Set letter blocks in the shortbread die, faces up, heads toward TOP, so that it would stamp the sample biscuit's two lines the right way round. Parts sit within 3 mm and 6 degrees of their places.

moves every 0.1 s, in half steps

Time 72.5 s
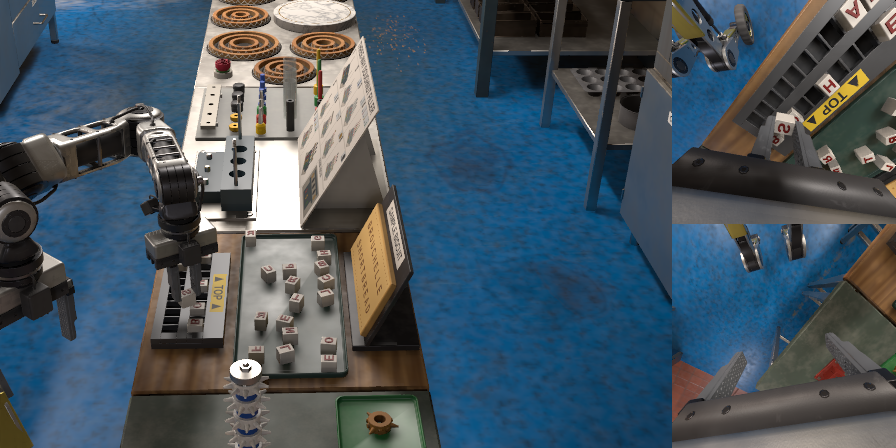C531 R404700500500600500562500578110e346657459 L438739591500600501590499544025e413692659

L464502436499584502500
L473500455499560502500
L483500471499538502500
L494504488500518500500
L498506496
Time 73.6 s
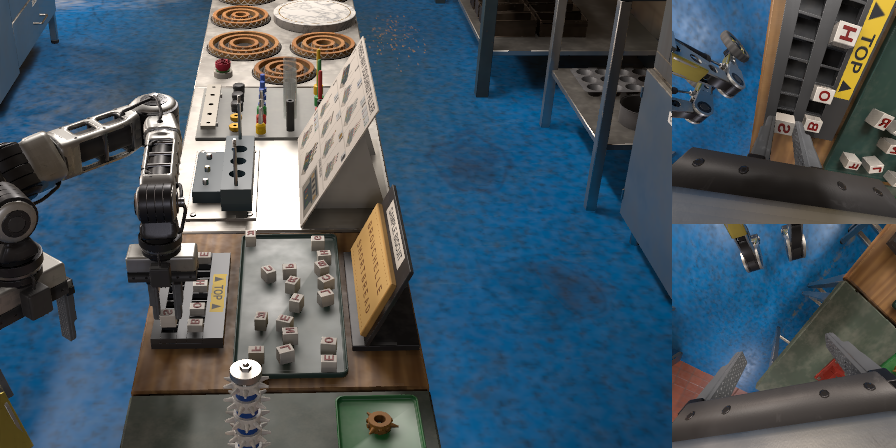C531 R404700500500600500562500578110e346657459 L433743582500600501600500505025e421684653

L500524500498496499500
L500520500500498500500
L500522500499502502500
L501516498499504502500
L500504500500502500500
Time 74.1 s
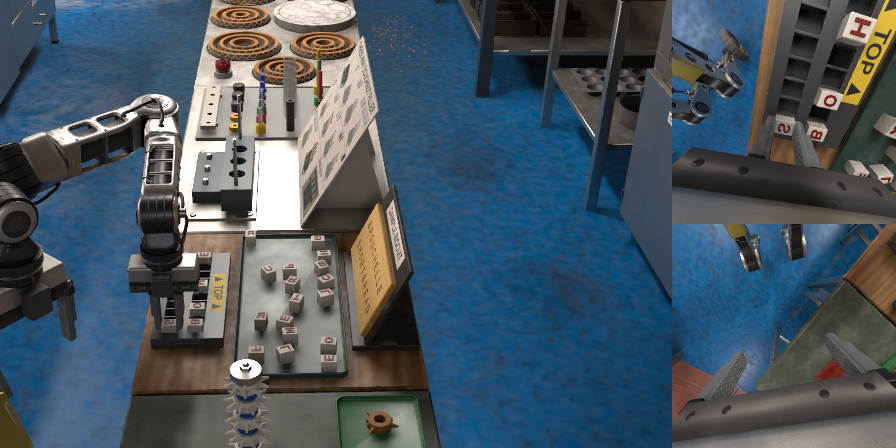C531 R404700500500600500562500578110e346657459 L433747582500600500600500505025e421685653

hold
hold
L500504500500500500510
L500502500
L500484500
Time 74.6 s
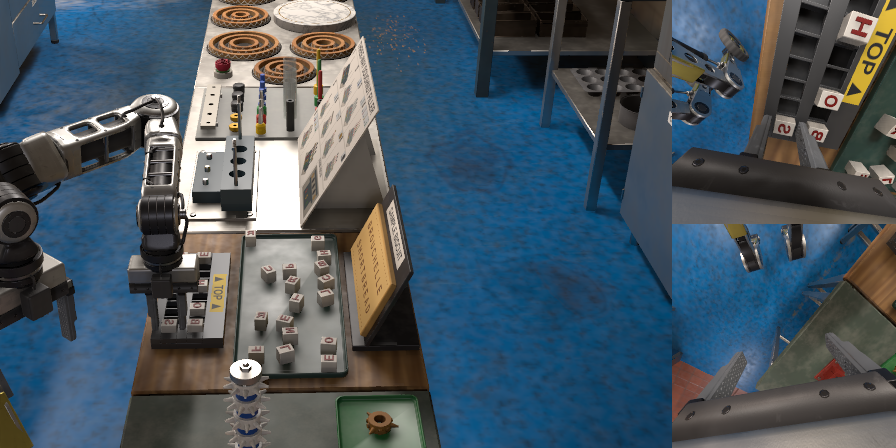C531 R404700500500600500562500578110e346657459 L433748582500600500600500505035e421685653

L501464498500498500500
L509466501500490500500
L521480505500478500500
L542492510500456500500
L560498512500436500500
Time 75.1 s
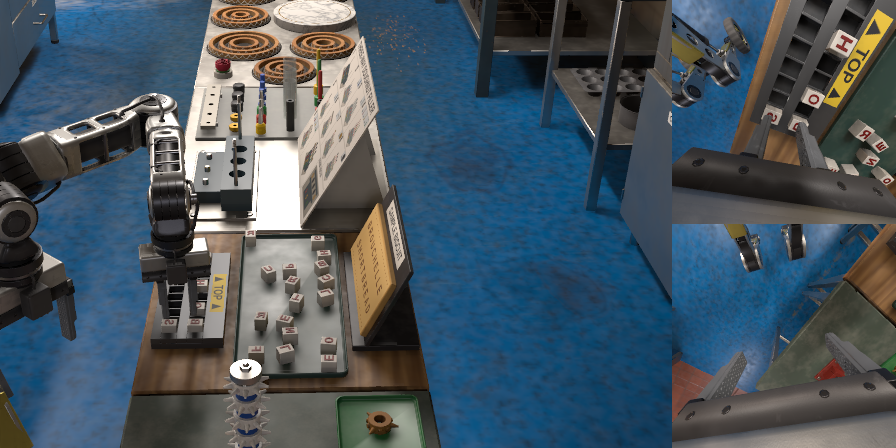C531 R404699500500600500562500578110e346657459 L439741584500600500596500528035e420684653

L576500516500420500500
L586500520500410500500
L589502523498404499500
L590506521498404499500
L582510518500414500500
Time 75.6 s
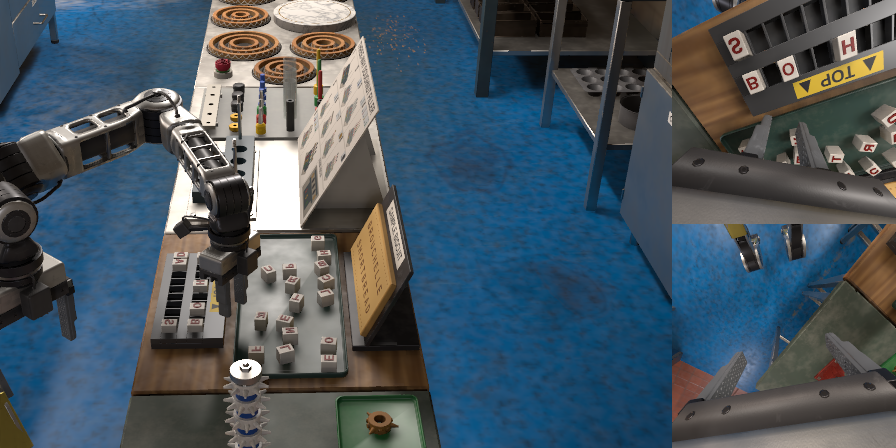C531 R404699500500600500562500578110e346657459 L462742589500600500544501590035e423680650

L569514516501426498500
L548512511501448498500
L530508506500468500500
L515506503500484500500
L504506501
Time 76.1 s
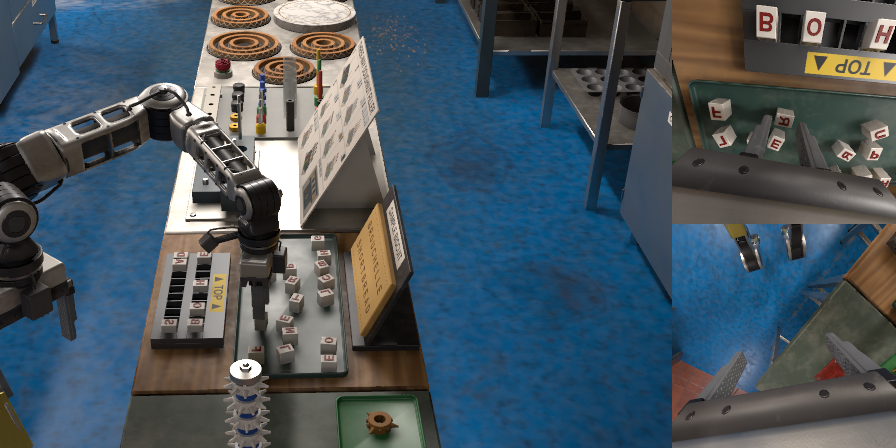C531 R404700500500600500562500578110e346657459 L472745591499600500509500600035e427676646

hold
hold
hold
hold
L500514500
L500526500
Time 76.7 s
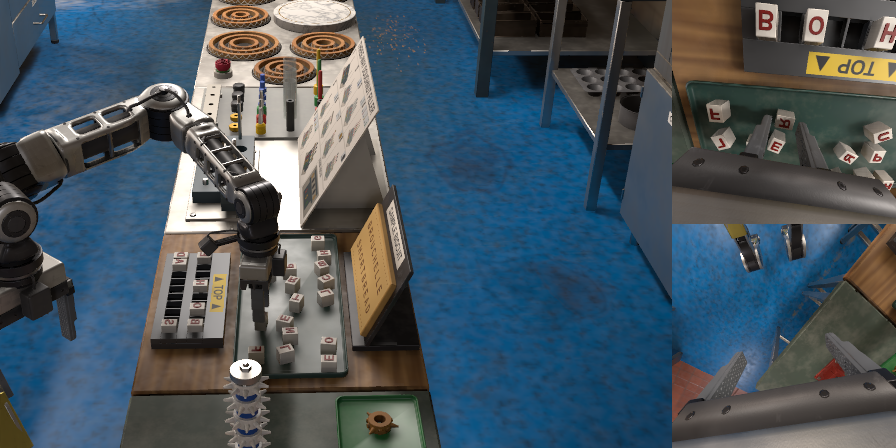C531 R404700500500600500562500578110e346657459 L471747591500600500510500600035e427676646

L499524502
L500514500500500500465
hold
hold
hold
L500496500
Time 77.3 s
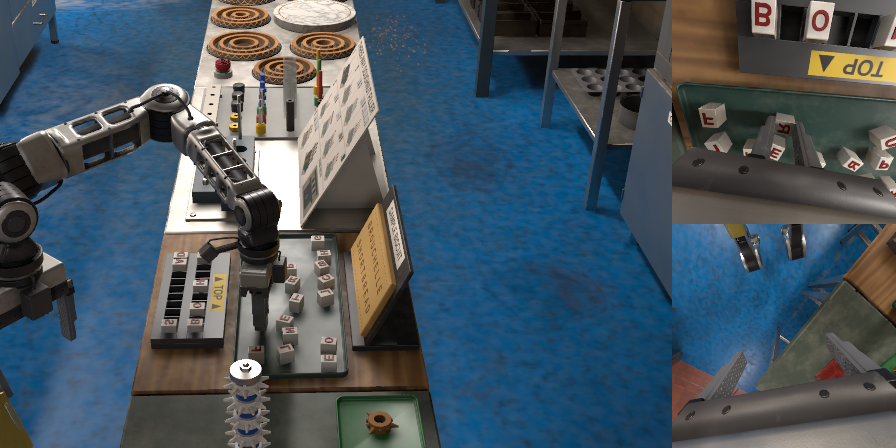C531 R404700500500600500562500578110e346657459 L471750591500600500510500600025e428677645

L500474500
L500448500
L493446500500510500500
L484460499500522500500
L470478498500544500500
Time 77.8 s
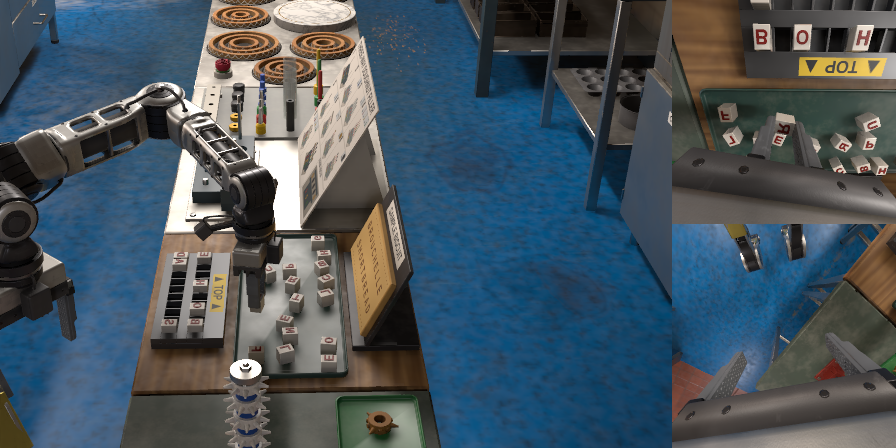C531 R404700500500600500562500578110e346657459 L469739591500600500521500598025e426676647

L458492498500564500500
L446500497500580500500
L439502494502590501500
L436502494502596501500
L436502494502596501500
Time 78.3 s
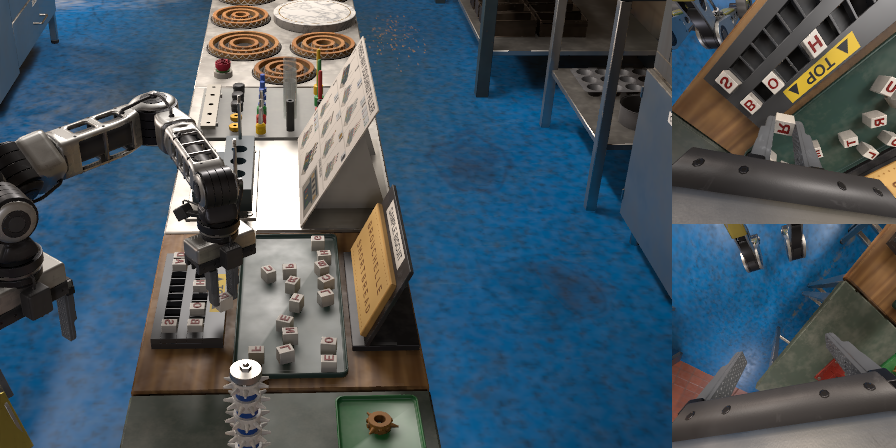C531 R404700500500600500562500578110e346657459 L454739590500600500584500554025e421683653

L442504496500588500500
L449504496500576500500
L463502497500554500500
L478502497502532501500
L491504499500514500500
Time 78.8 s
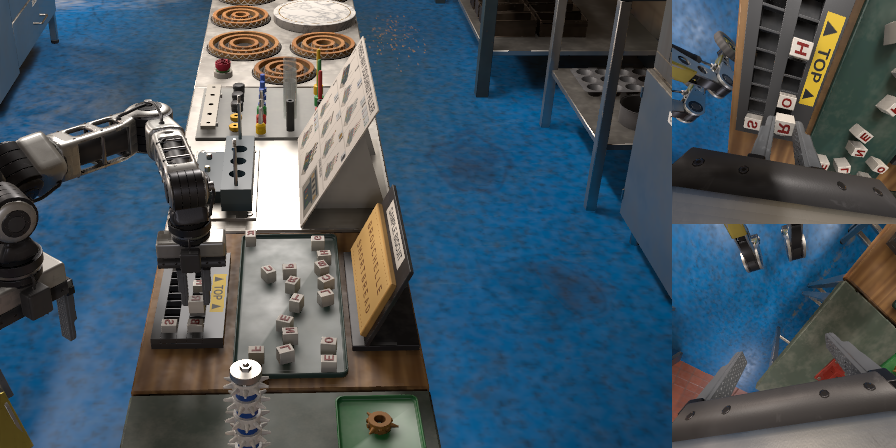C531 R404700500500600500562500578110e346657459 L444740589500600500600500505025e417689656

L497506501
L500504500500500500500
hold
hold
hold
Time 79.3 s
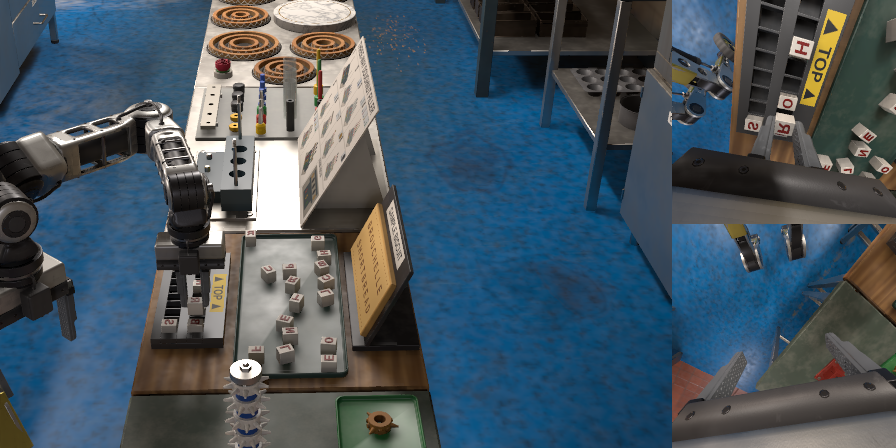C531 R404700500500600500562500578110e346657459 L444740589500600500600500505025e417689656

L500514500
L500528500
L499530502500498500500
L500524500500496500500
L500518500500500500500
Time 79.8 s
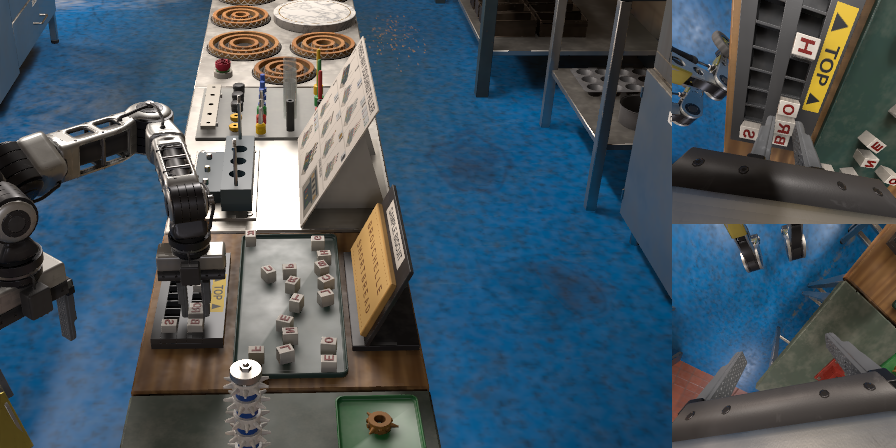C531 R404699500500600500562500578110e346657459 L444746589500600500600500506025e417689656

L500516500500504500500
L500510500
hold
hold
L500504500500500500510
hold
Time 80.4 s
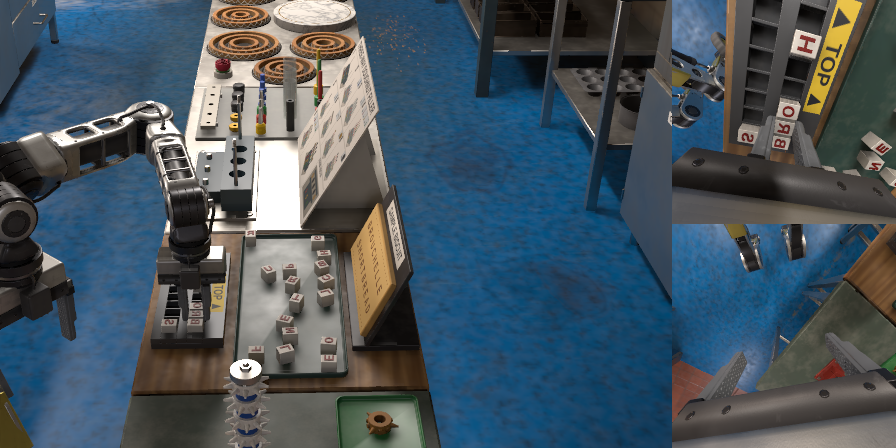C531 R404700500500600500562500578110e346657459 L444748589500600500600500504033e417689656

hold
hold
L500496500
L500478500
L501462498
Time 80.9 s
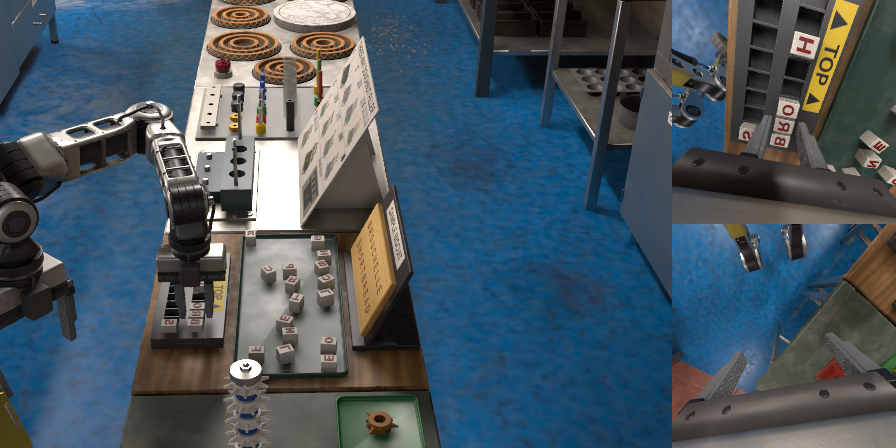C531 R404700500500600500562500578110e346657459 L444745589500600500600500504035e417689656

L509466494500498500500
L522480489500494500500
L542492478499488502500
L562498467500484500500
L577500459500480500500e549426439
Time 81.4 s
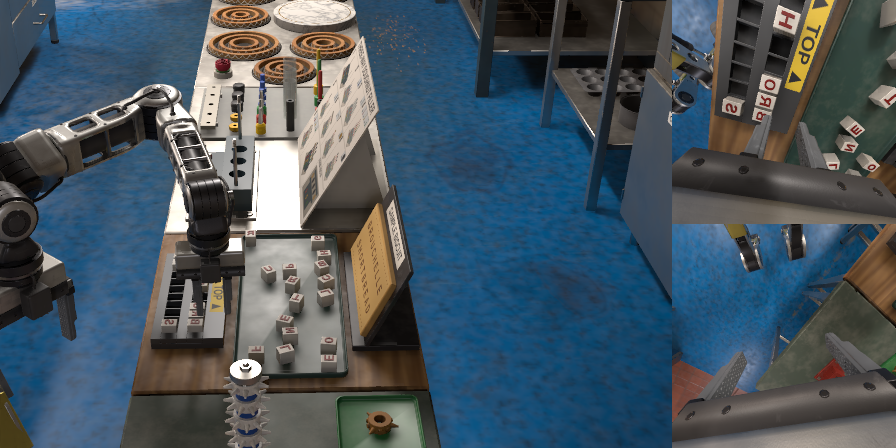C531 R404699500500600500562500578110e346657459 L454741583500600501599500514035e423678650

L588502454500478500500
L592504452498476499500
L592504452498476499500
L582510455500478500500e536468413
L572514463500482500500e529474416
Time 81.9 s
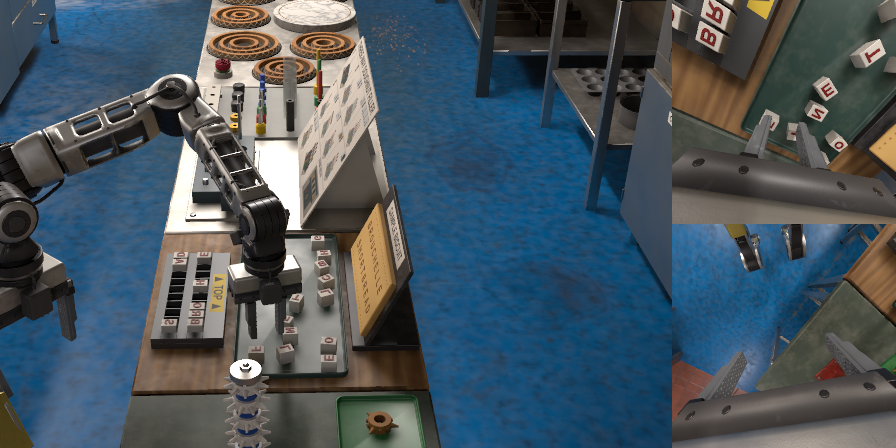C531 R404700500500600500562500578110e346656459 L477743571499600501594500534035e436665628

L552510475498488499500e518482439
L532506486498492499500e509490462
L515506496
L506506499
L500504500
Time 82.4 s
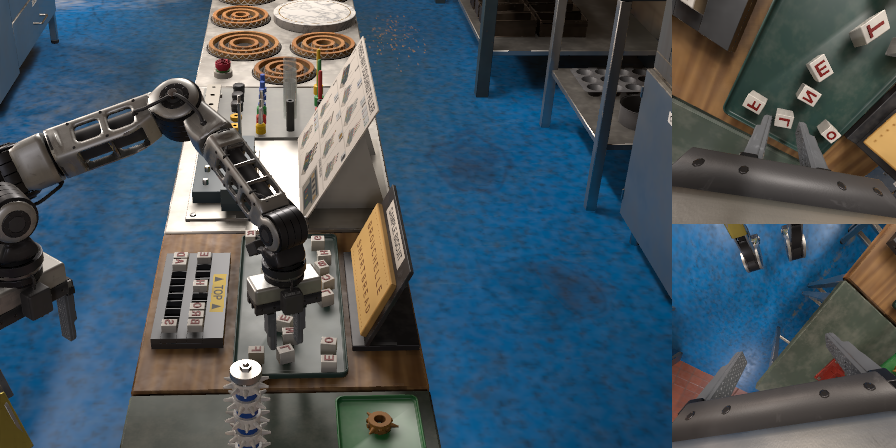C531 R404700500500600500562500578110e346657459 L483745568500600500592500539035e438663618

hold
hold
hold
L500514500
L500526500
L500526500
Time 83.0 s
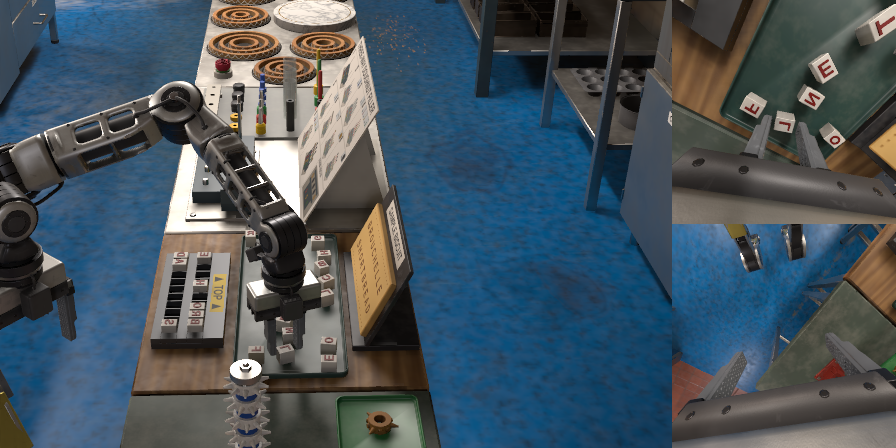C531 R404700500500600500562500578110e346657459 L483749568500600500592500539035e439664617

L500514500500498500465e501498491
hold
hold
hold
L500496500
L500472500
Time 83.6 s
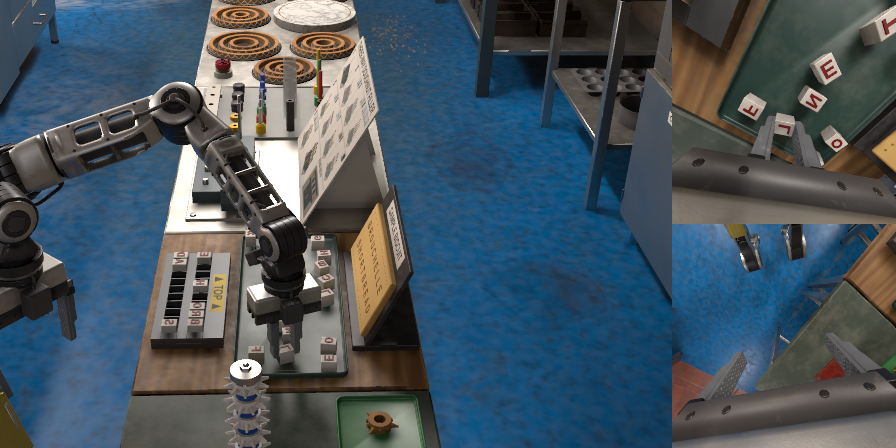C531 R404700500500600500562500578110e346657459 L483749568500600500592500540025e439664616

L499448502
L494446508500490500500
L487460518500474500500
L476478535500452500500
L463492550500430500500
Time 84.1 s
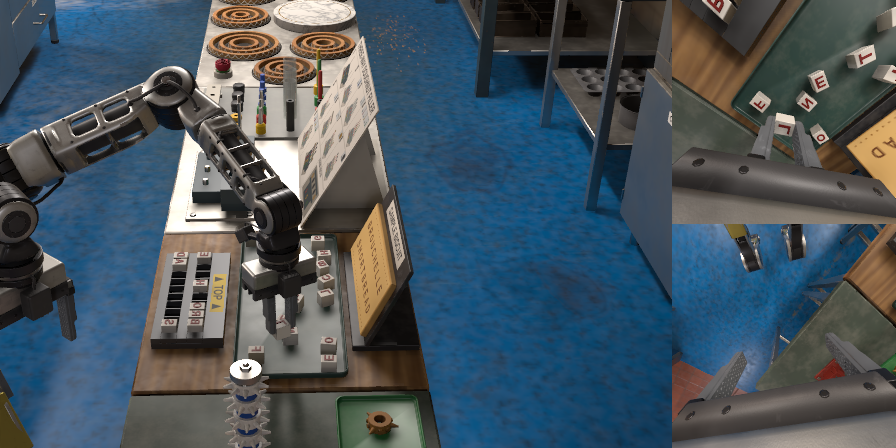C531 R404700500500600500562500578110e346657459 L480739572500600500583500556025e435659623

L453500565500410500500
L447502573500398500500
L446500574500394500500
L447500573499396502500
L455500561499412502500e458560575
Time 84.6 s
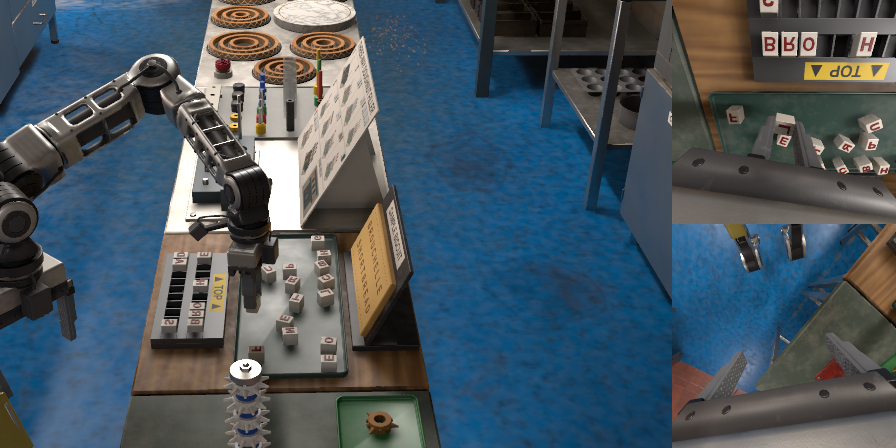C531 R404700500500600500562500578110e346657459 L467738590501600499508500600025e424664645

L465502547502430501500e465534551
L469502542502440501500e466478525
L467500548502436501500e458442515
L458500561500416500500e443420512
L448502571500400500500e432414506
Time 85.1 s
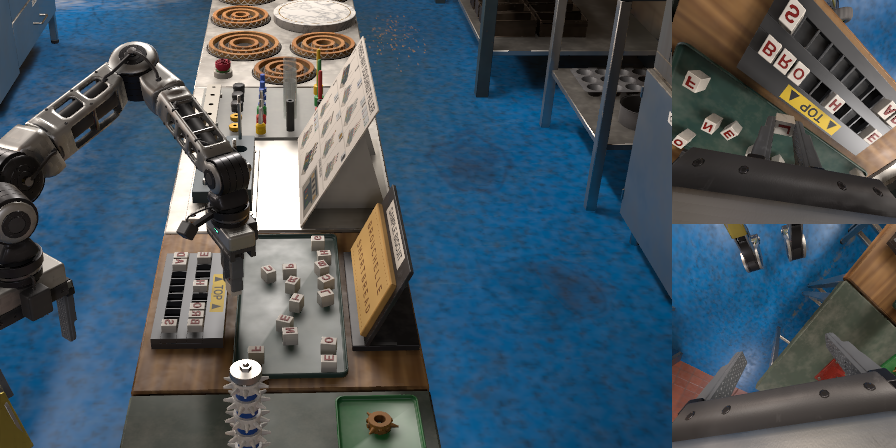C531 R404700500500600500562500578110e346657459 L457739603500600500446500584025e412658654

L444502578500392500500e427420503
L445502576499394502500e430432500
L450502568499404502500
L458502556501422503500
L471502538502446501500
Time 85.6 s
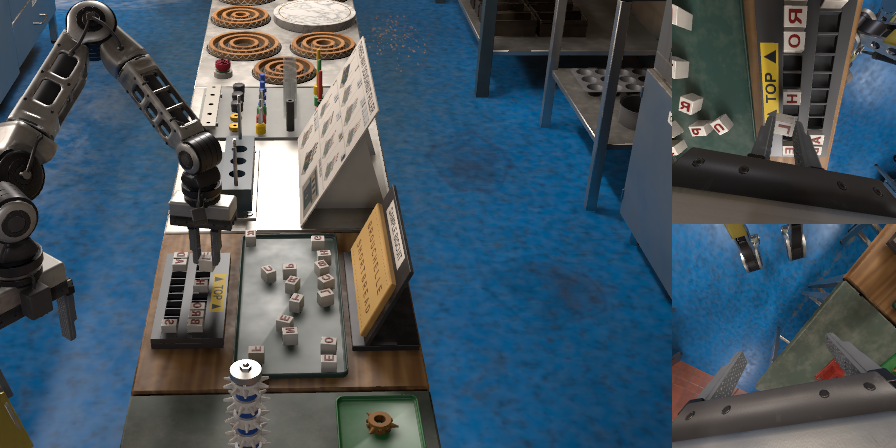C531 R404699500500600500562500578110e346657459 L444739622500600500401500511025e396641653

L484502523500468500500
L493504510500486500500
L499506502
hold
L500502500
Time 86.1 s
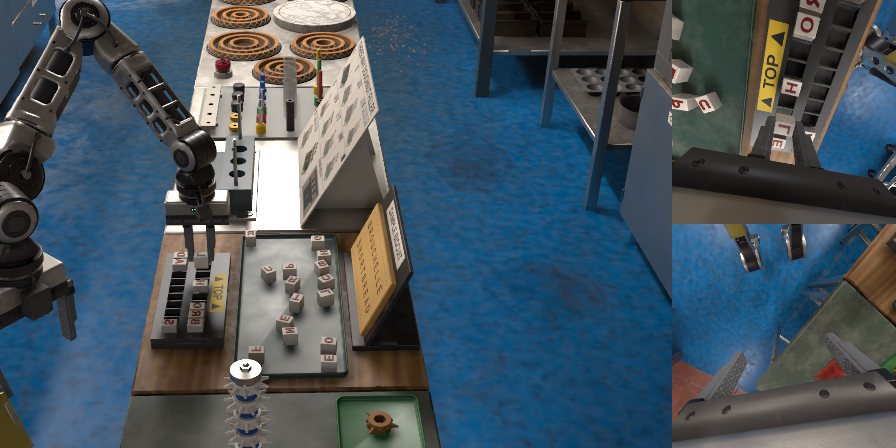C531 R404700500500600500562500578110e346657459 L442740624500600500400500496025e394639653

hold
hold
L500514500
L501528498
L501530498500496500500
L500524500
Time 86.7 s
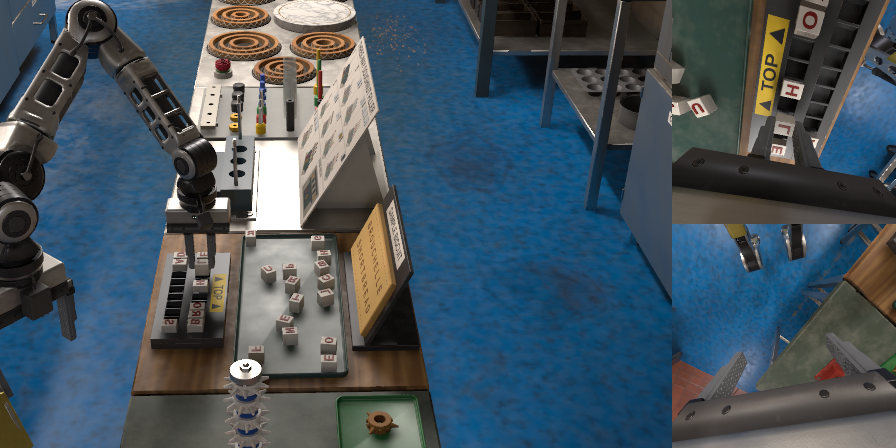C531 R404700500500600500562500578110e346657459 L442745624500600500400500495025e397641653

L500518500
L500516500500502500500
L500510500500504500500
L500504500
hold
